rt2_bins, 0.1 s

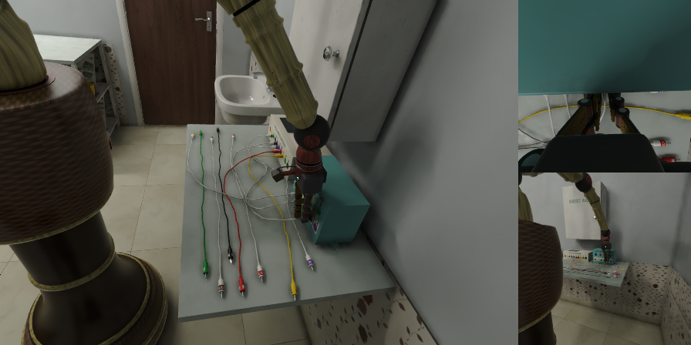R 644 -401 61, 15 -5 -99, -32 -95 0, 11. Base. Camera 207 -769 604, 46 66 -60, 86 -50 11

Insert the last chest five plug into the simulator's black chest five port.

0 128 128 128 128 128 128 206 128 128 128
